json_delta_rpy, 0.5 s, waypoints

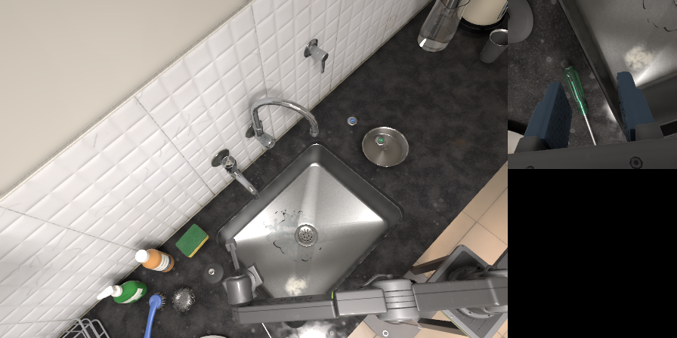R 446 423 968, 20 -8 -98, -26 -97 3, 44. Camera 290 356 1914, 37 -17 -91, -67 -73 -14

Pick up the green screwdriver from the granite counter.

{"arm": {"position": {"x": -33.9, "y": 42.6, "z": -68.3}, "rotation": {"roll": 3.1, "pitch": 5.6, "yaw": 5.0}}}
